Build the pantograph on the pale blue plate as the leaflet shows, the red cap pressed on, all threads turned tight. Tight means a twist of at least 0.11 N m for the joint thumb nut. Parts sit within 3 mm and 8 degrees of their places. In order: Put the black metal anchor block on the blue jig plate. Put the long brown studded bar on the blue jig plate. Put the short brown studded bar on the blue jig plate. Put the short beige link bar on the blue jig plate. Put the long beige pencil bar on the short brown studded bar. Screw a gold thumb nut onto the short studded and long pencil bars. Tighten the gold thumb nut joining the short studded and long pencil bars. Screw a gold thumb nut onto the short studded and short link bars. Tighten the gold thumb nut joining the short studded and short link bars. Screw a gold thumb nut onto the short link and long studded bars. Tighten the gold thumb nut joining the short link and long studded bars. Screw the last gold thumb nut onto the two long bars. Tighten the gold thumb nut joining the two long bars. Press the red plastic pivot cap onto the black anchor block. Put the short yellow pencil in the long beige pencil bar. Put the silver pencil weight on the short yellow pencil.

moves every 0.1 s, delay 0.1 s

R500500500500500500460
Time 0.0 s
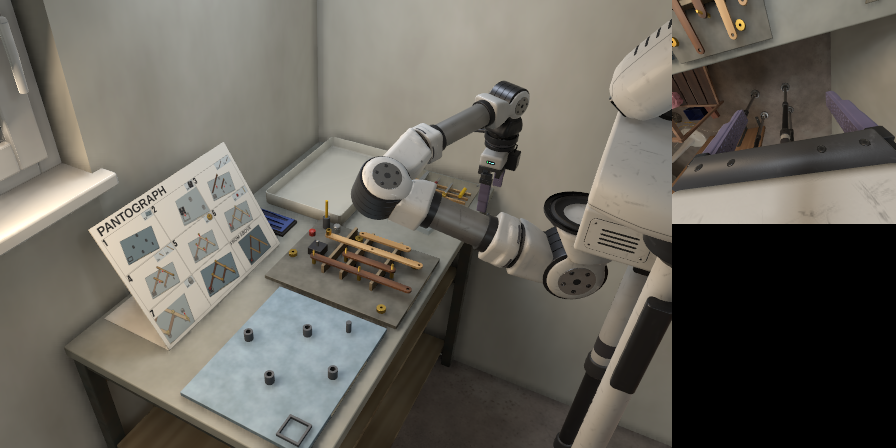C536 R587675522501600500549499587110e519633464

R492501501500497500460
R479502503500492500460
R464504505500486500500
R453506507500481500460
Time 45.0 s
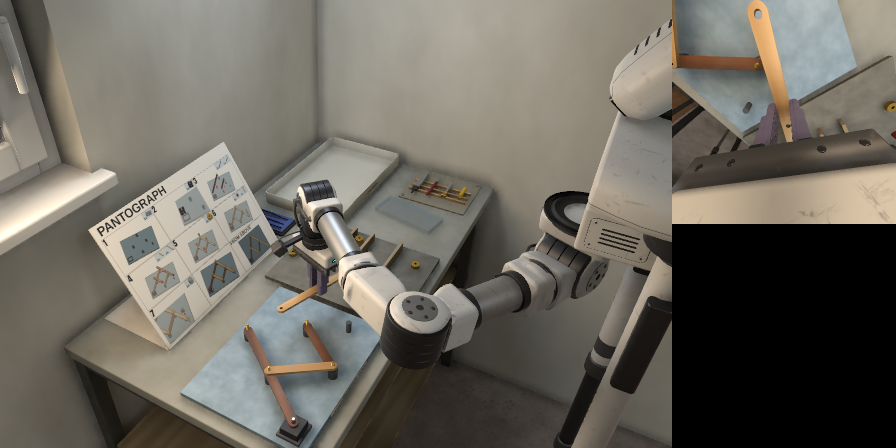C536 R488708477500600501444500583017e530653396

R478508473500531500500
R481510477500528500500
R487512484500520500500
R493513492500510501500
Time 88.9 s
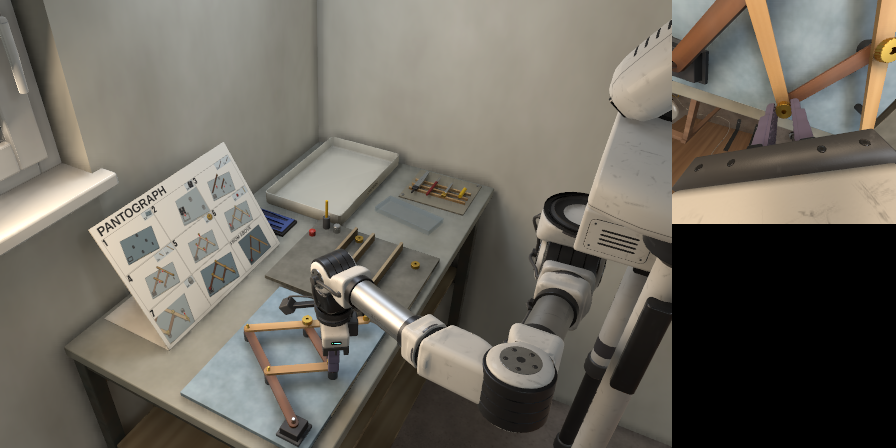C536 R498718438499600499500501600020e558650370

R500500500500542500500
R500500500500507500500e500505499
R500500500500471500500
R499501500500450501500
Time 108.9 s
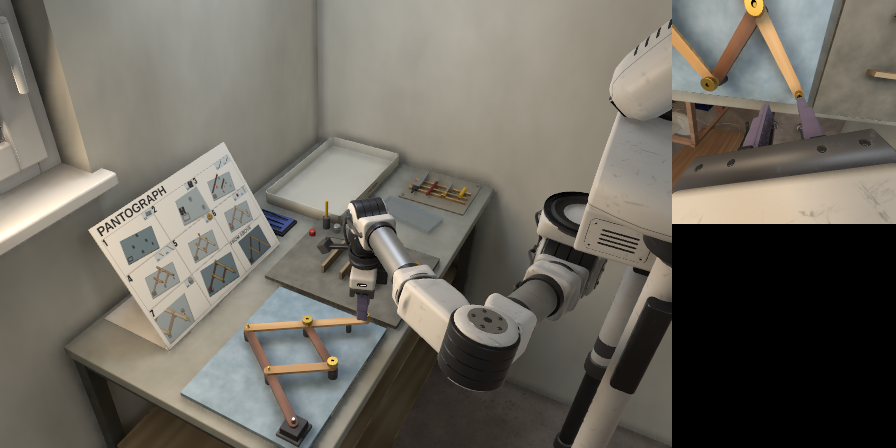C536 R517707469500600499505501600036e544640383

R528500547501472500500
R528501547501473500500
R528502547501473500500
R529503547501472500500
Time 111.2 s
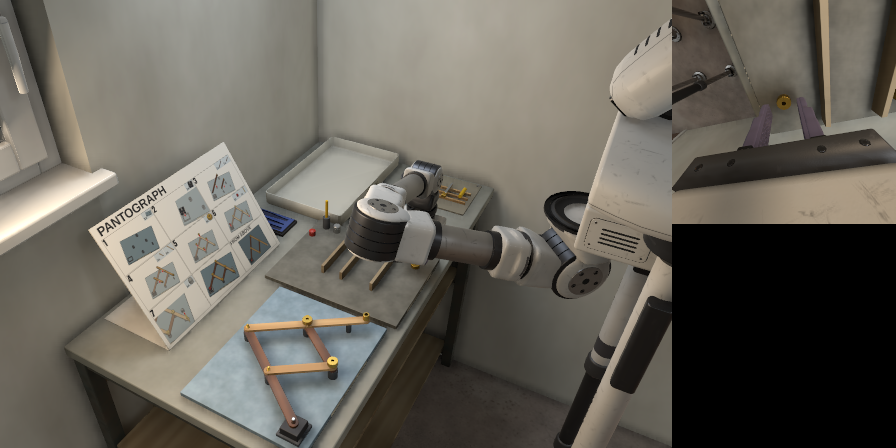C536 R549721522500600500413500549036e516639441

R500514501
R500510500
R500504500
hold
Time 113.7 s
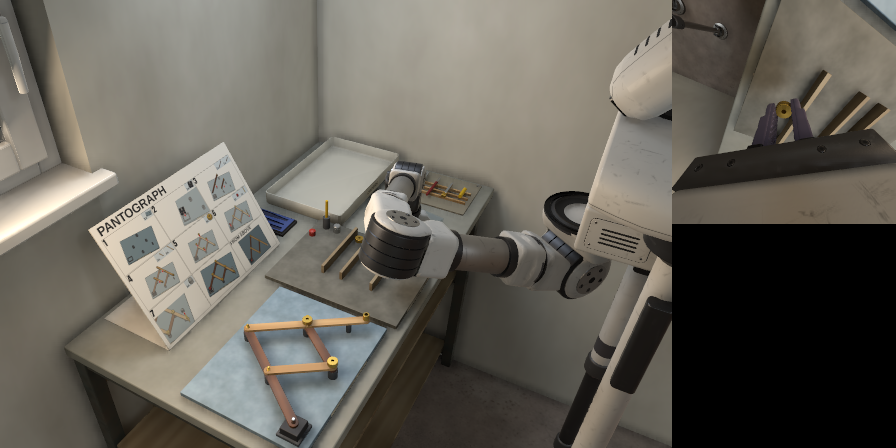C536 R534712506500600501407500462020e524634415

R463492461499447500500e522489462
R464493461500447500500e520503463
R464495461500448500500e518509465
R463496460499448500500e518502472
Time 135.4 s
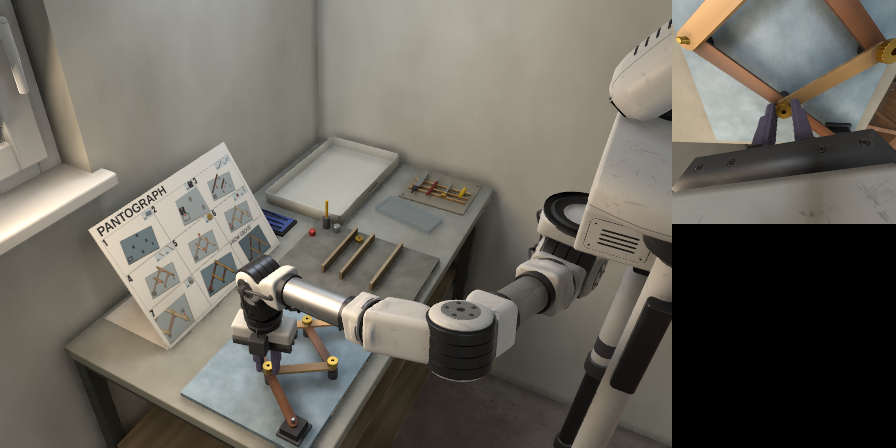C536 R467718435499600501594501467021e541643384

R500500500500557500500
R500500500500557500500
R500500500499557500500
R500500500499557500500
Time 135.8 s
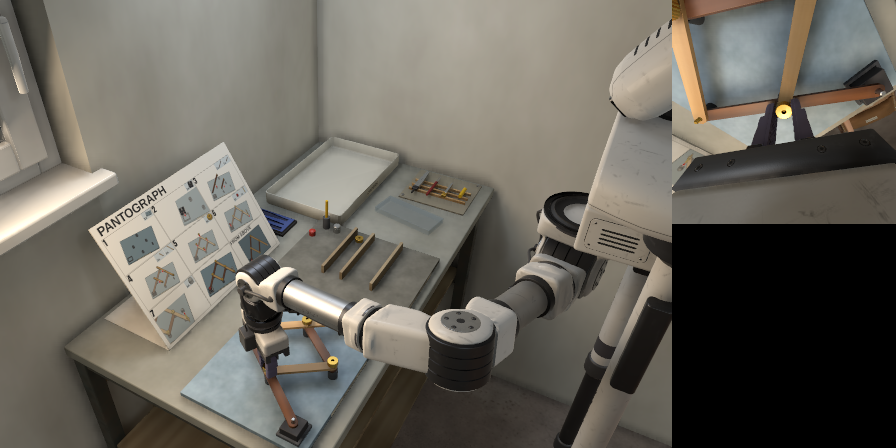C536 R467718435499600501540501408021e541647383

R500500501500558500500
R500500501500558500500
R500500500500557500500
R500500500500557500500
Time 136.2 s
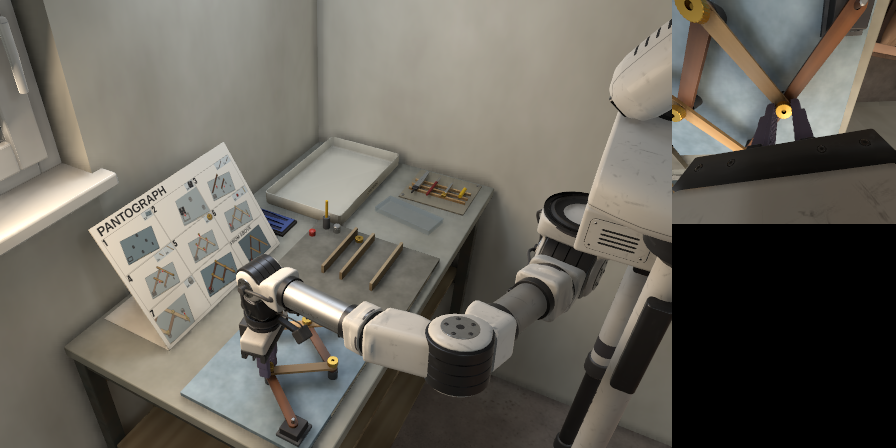C536 R467718435499600500460500409021e541649383

R500500500500557499500
R500500500499557500500
R500500500500557500500
R500500500500558500500
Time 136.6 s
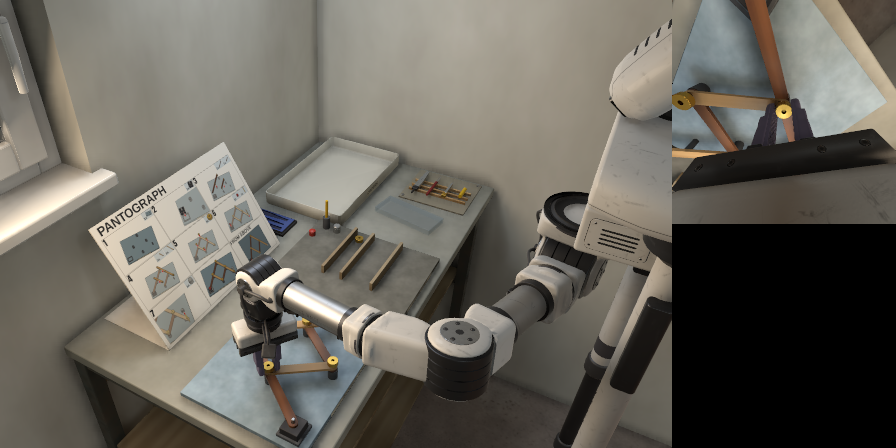C536 R467718435499600500403499477021e541651382

R500500499500558500500
R500500499499557500500e500507499
R500500500499557500500
R500500500500558500500
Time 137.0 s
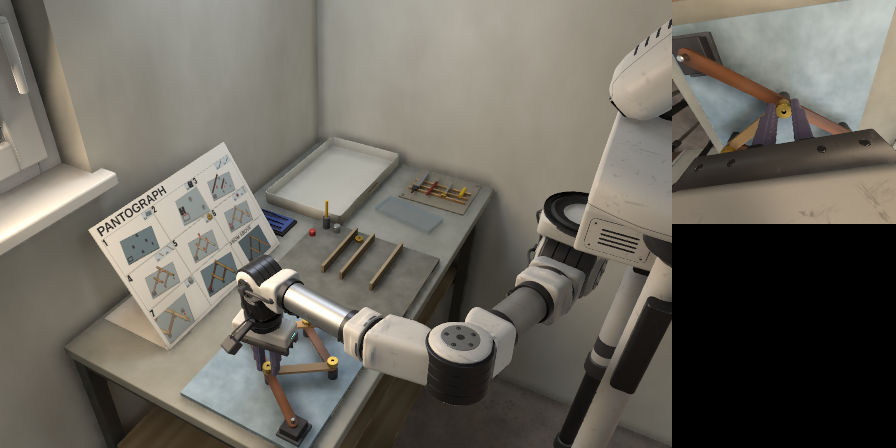C536 R467718435499600500417499555020e542654382

R500500500500559500500
R500500500499558500500
R500500500499554500500
R500500500500535500492
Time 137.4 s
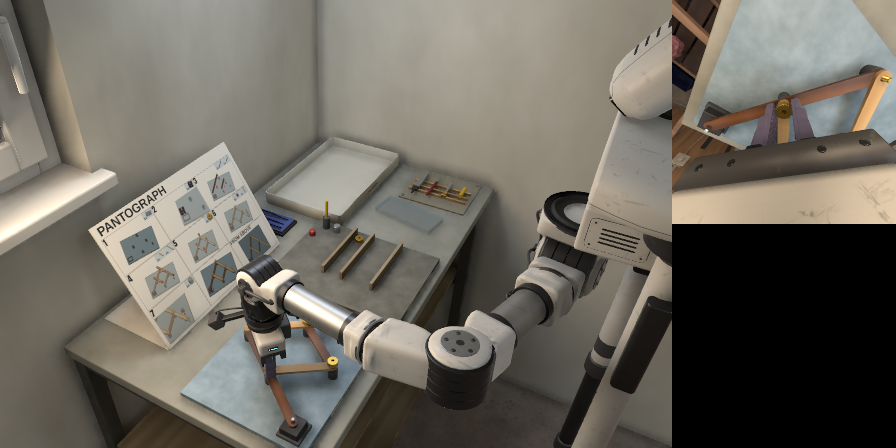C536 R467718435499600500484500599021e542654382

hold
R500500500500503500500
hold
hold
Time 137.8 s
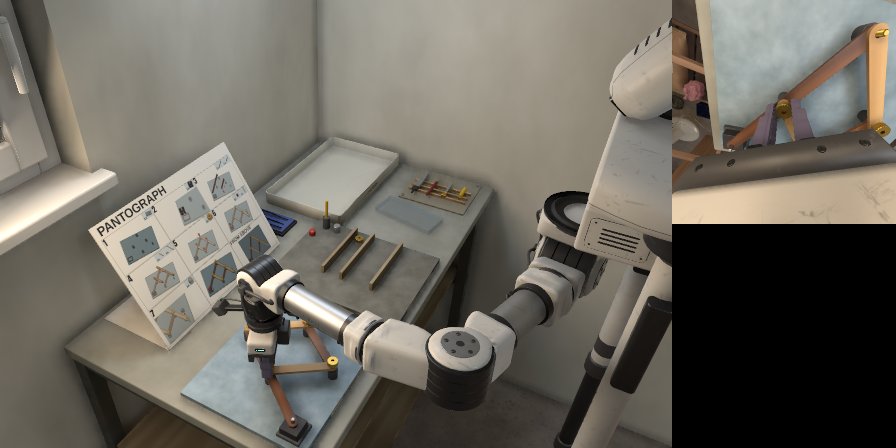C536 R467718435499600501505499600021e542655382

hold
hold
R500500500500522500500
R500500500499540500500
R500500500499532500500
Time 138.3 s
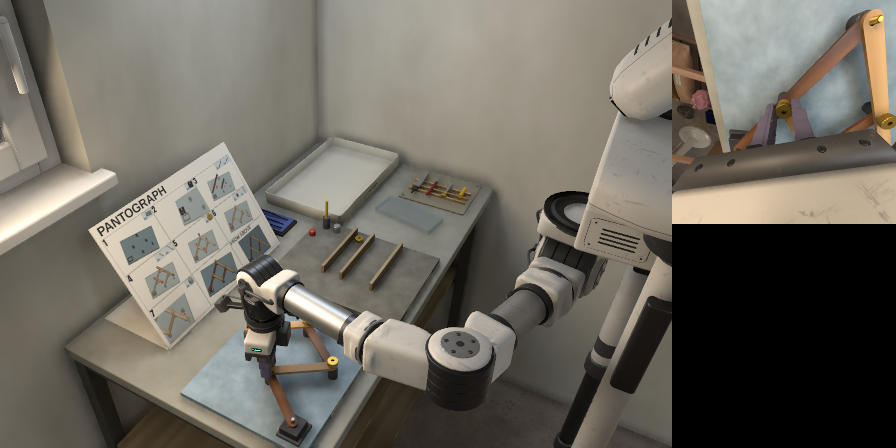C536 R467718435499600501525500597022e542655382

R500500500500513500500
hold
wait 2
R500500500500500500510
hold
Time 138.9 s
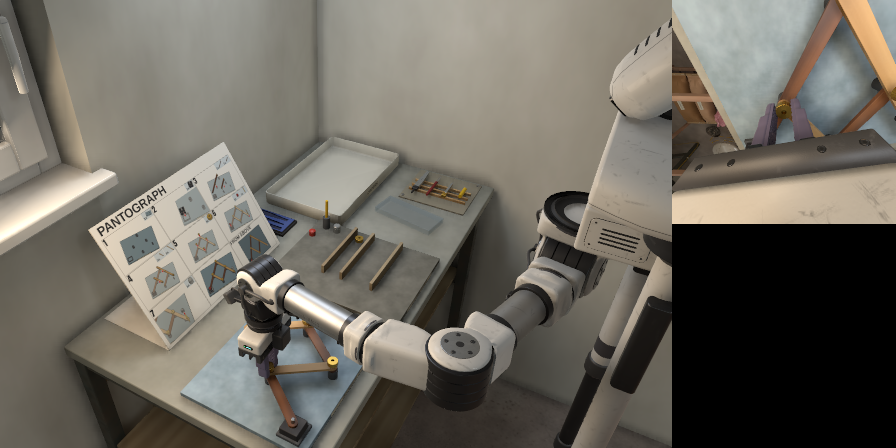C536 R467718435499600500543500590021e542655382

hold
hold
R501494502500498500500
R503483506500494500500
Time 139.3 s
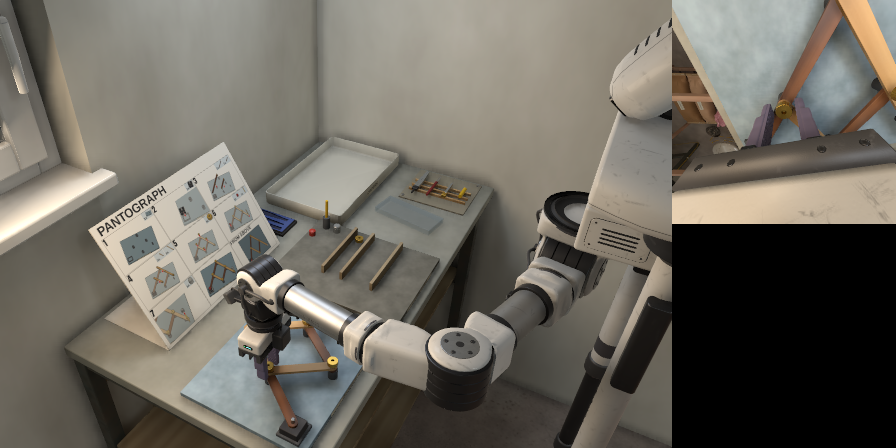C536 R467718435499600500543500590031e542655382

R507477517500485500500
R514479533500473500500
R519485545500465500505
R521489550500462500500
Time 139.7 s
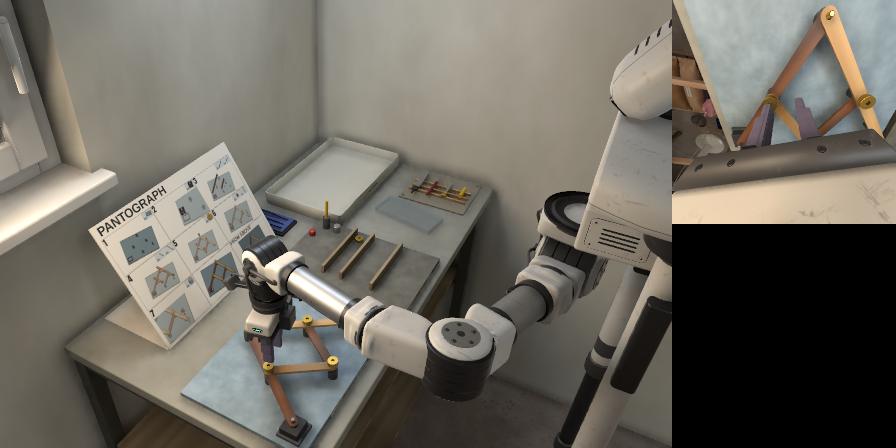C536 R471710444499600500517500599031e539649385

R522493550500460499500
R522495550500460499500
R522496551500461500500
R522497551500461500500
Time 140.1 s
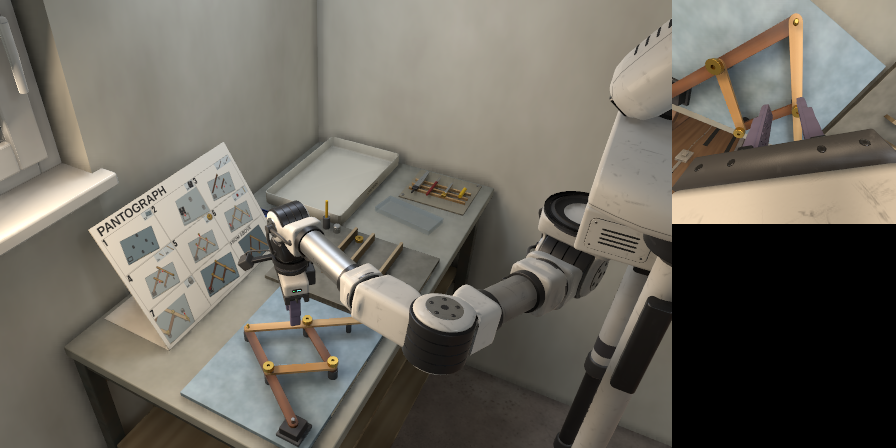C536 R480707465500600499461500592036e533644394

R522498551500460500500
R522499551501460500500
R521499551501461501500
R521500550500461500500
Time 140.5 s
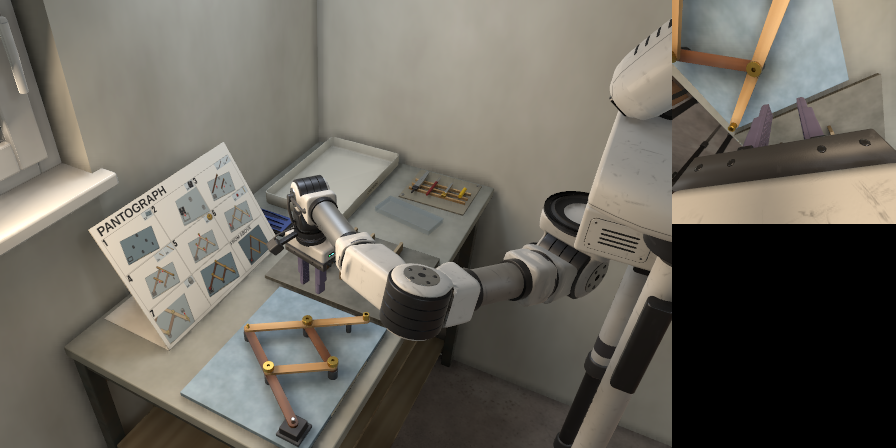C536 R489706487500600499418500557036e526640406

R522501550500460500500
R522502551501460500500
R522502551501461501500
R521503551500461500500
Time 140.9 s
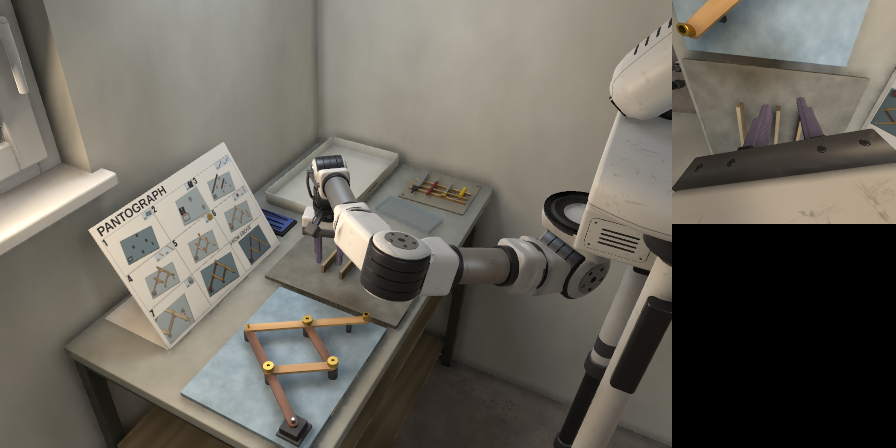C536 R498707508501600500400501504036e520637423

R521504551501460500500
R521506551501460501500
R521508549500461501500
R520509547501463500500
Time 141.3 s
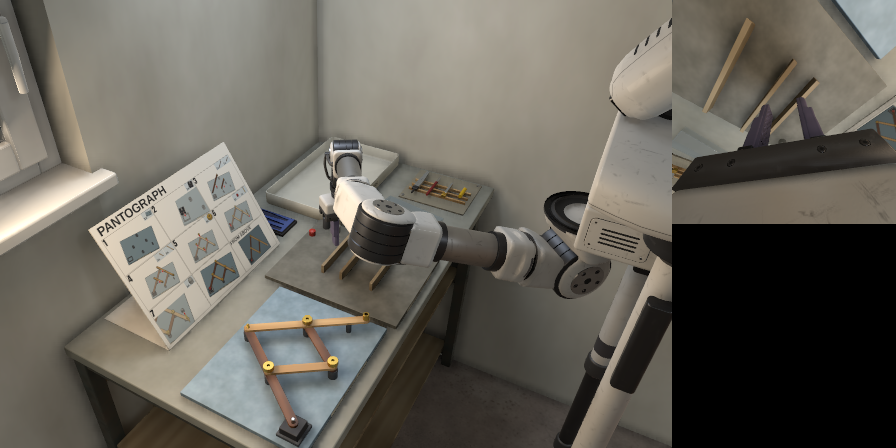C536 R507709529500600500414500449036e517635443

R518511542501466500500
R515513535501471501500
R511515525500479501500
R505516513500488500500
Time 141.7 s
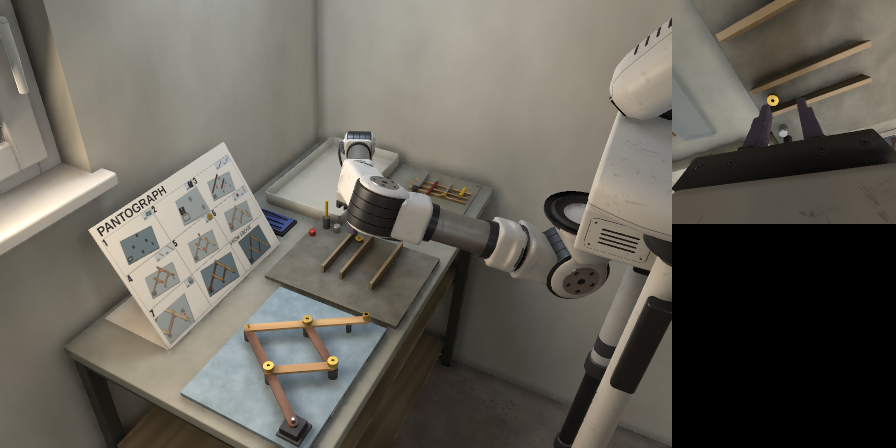C536 R514713544500600501442501419036e517636455

R502513505501494500500
R500508501
R500503500
hold
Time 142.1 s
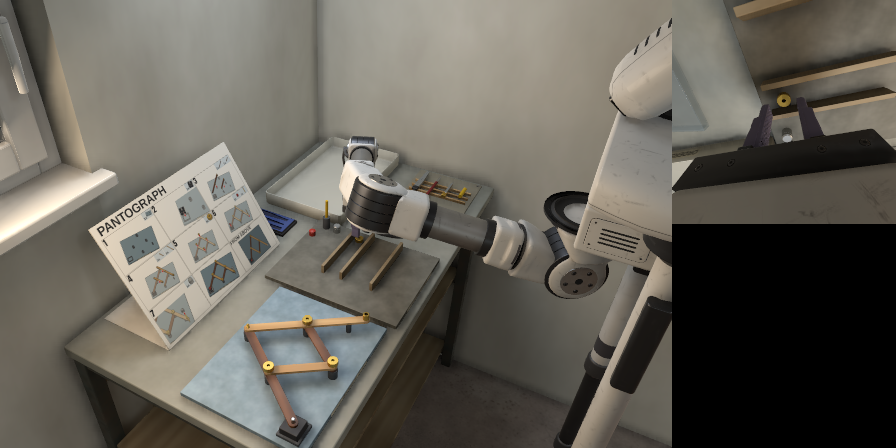C536 R515718548500600501452501412036e517638459

hold
R500500500
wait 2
R500506501
R500513501499501500500
R500518501e498512503
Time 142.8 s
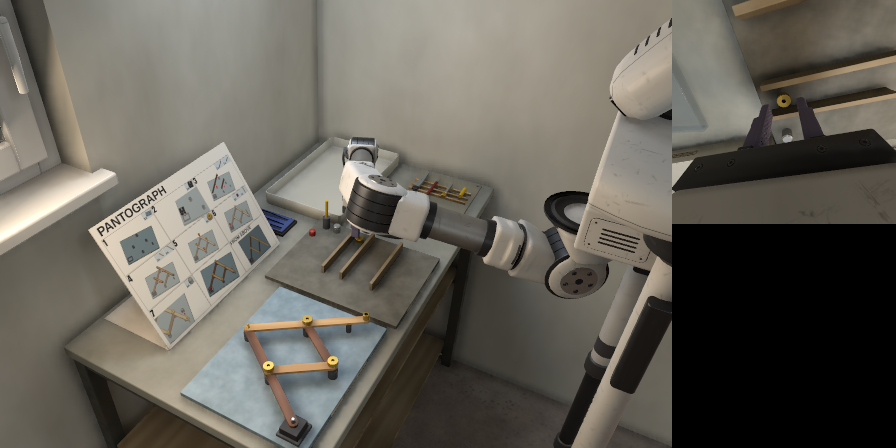C536 R515719548500600501452501412036e517639459

R500518500e498512503
R500513500e498510499
R500506500e499504500
hold
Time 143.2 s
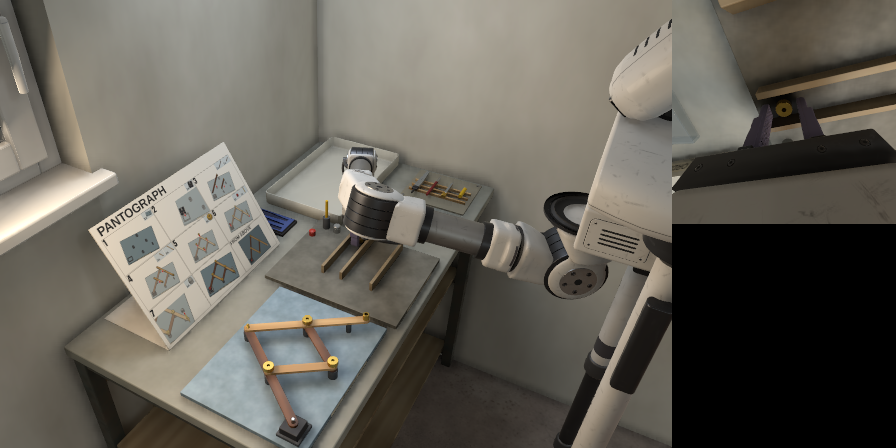C536 R515726548500600500451500413036e516643461

hold
hold
R500500500500500500492
hold
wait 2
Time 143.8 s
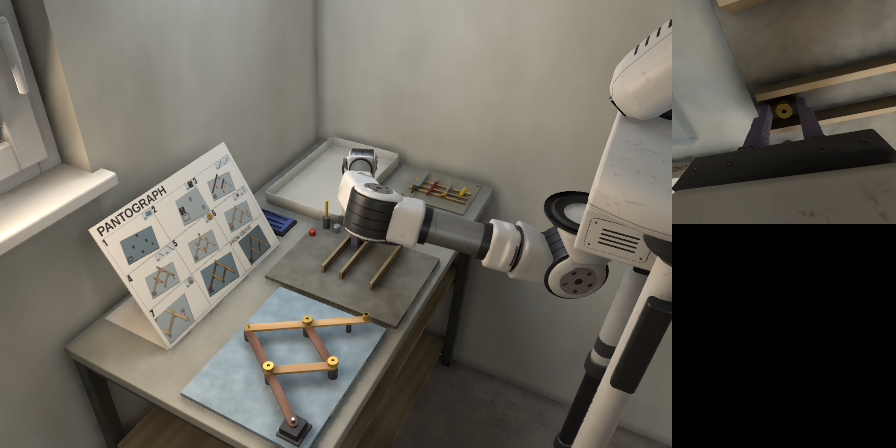C536 R515727548500600500451500413035e516644461

R500500500500500500492
hold
R500500500500500500492
hold
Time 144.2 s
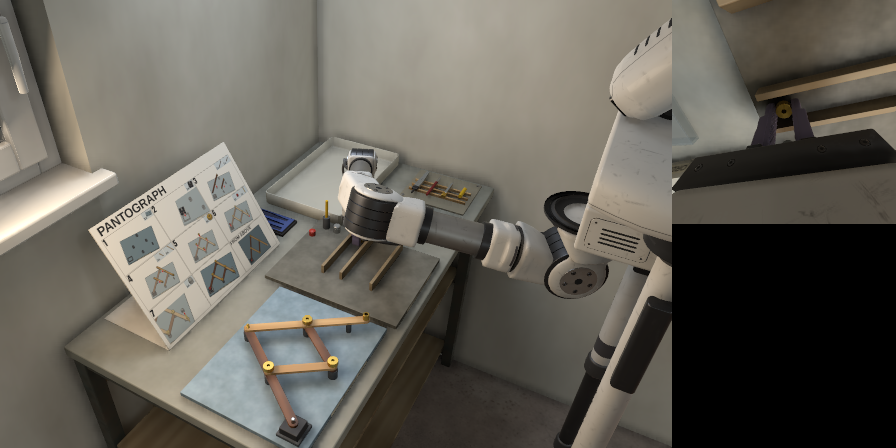C536 R515727548500600500451500413021e516644461

R500500500500500500492
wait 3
R499487498500495500500
R496473495500489500500
R489464485500479500500
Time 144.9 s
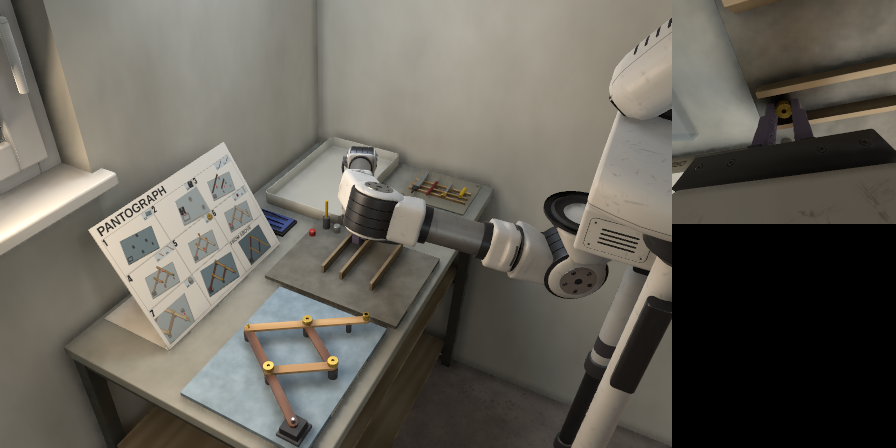C536 R515721547500600500458500409021e516640459

R481464474500471500500
R474468465500466500500
R472475460500465500500e504486461
R470481458500465500500e502498460
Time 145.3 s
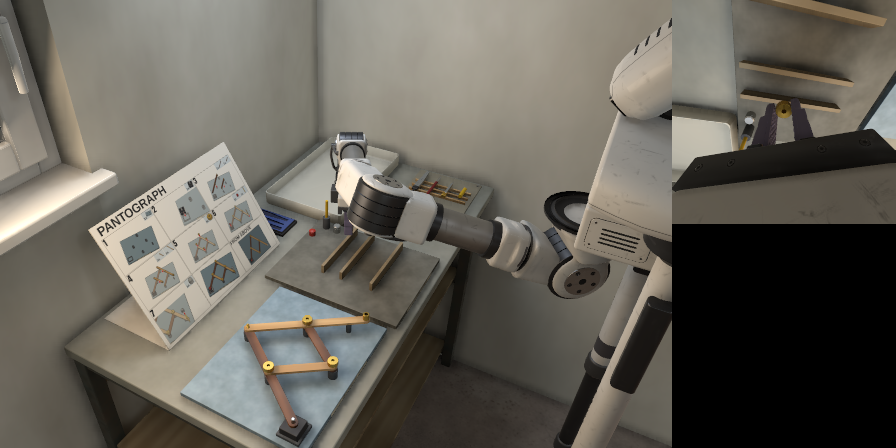C536 R507709536500600501496501400021e518633450

R469486457500466500500
R468489456500466500500e504501464
R468491456499465500500e504505465
R468493455499465500500e506502468
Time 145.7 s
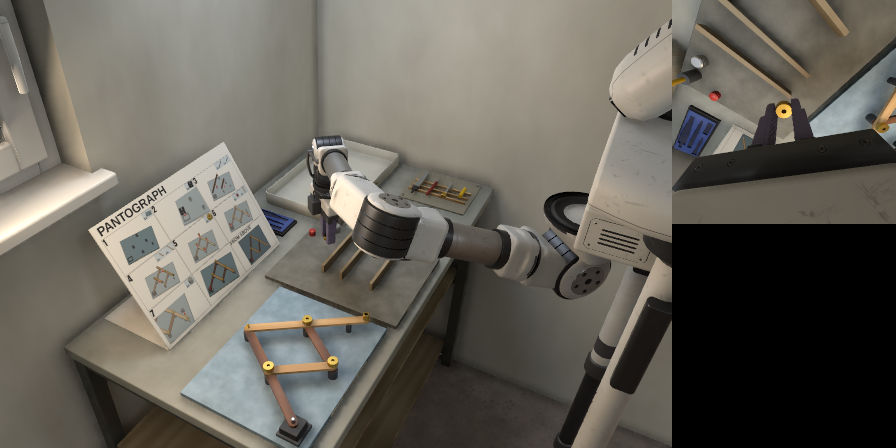C536 R492703516500600501550501413021e520633430

R468495455500466500500e508497471
R468497455500466500500
R467498455500465500500
R467501455500465500500
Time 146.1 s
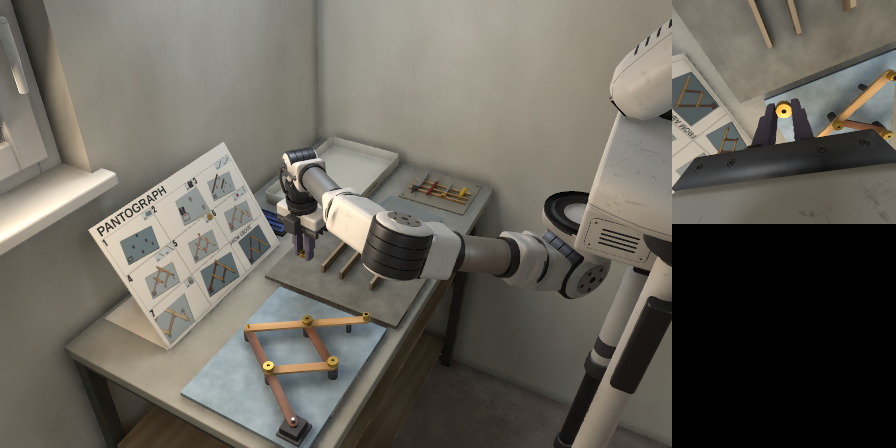C536 R480701499500600501582501443021e522632421

R468502455500465500500
R468504456499466500500
R468506457499466500500
R469510458500467501500
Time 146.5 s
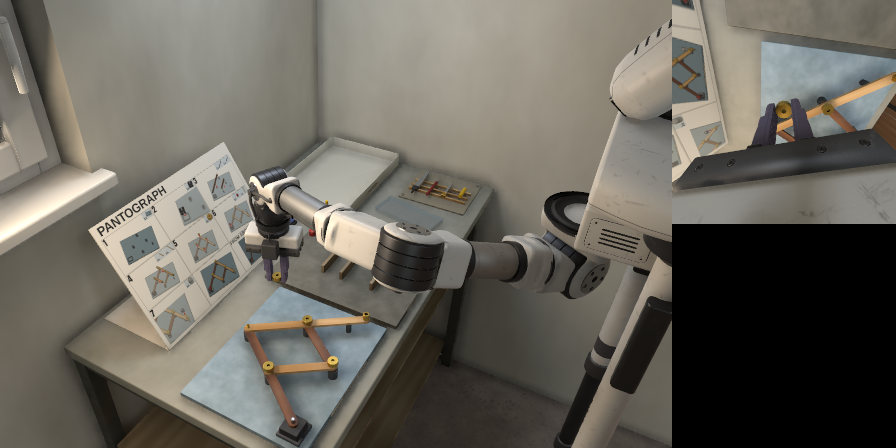C536 R467703481500600501599500490021e525631413

R471512460500468501500
R476516466500472500500
R482518475500477500500
R490518486500486501500
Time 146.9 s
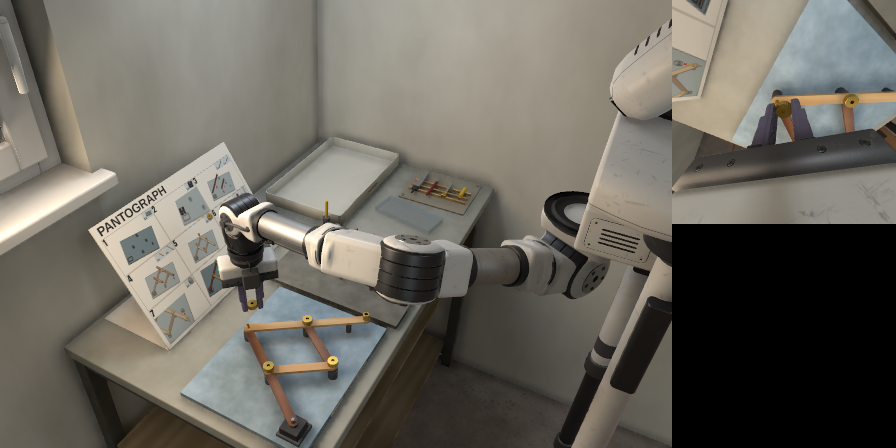C536 R455708465500600501594499533021e526634410

R495516493499493501500
R499511498
R500506500500499500500
hold
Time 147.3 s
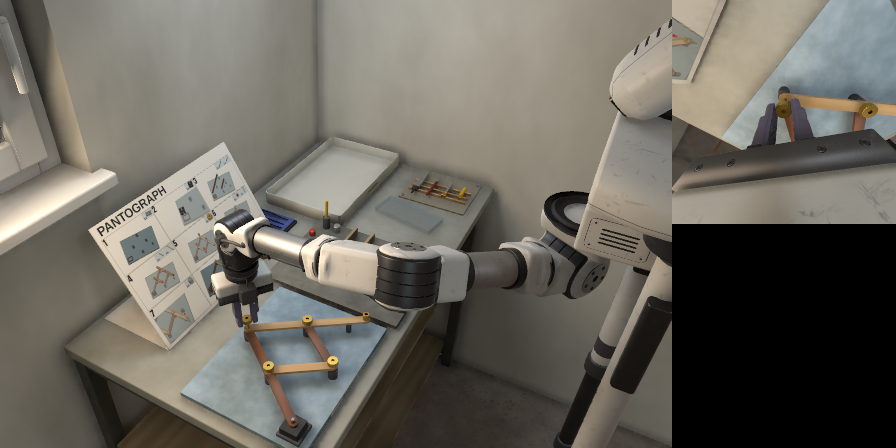C536 R453714463499600500590501543021e525637409

R500500500
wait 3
R500501501
R500503501
R500504501
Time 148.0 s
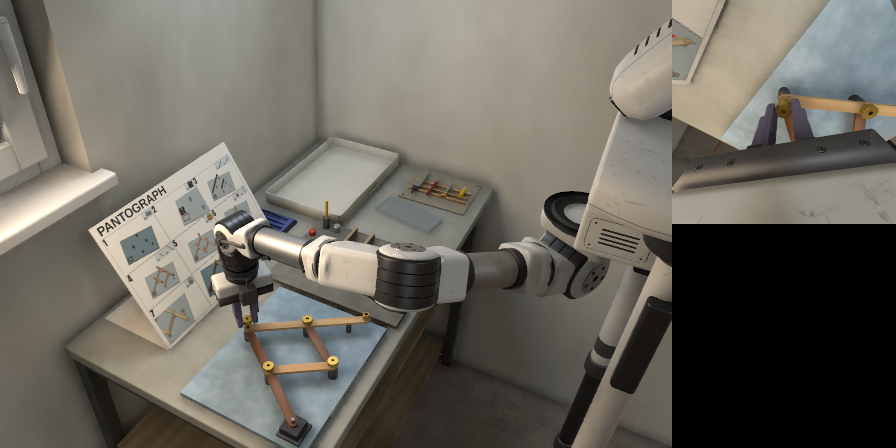C536 R453714463499600501590500543021e525637409

R500503500
R500503500
R500503500
R500504500
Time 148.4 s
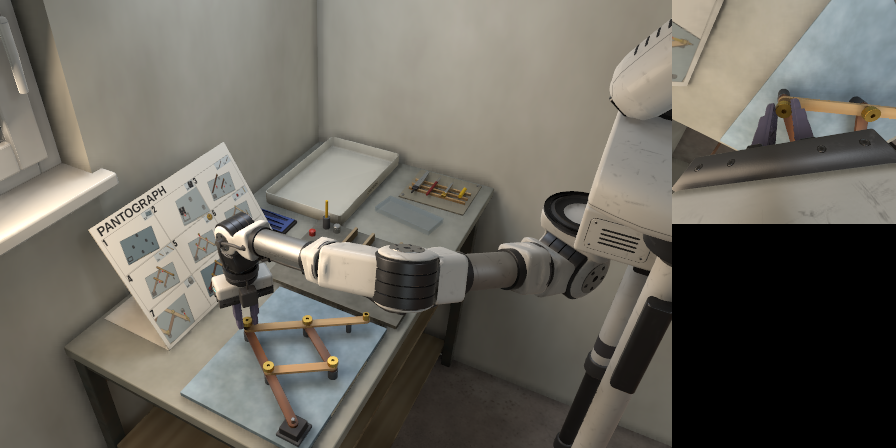C536 R453716463499600501590500543021e525638410

R500505500
hold
hold
hold
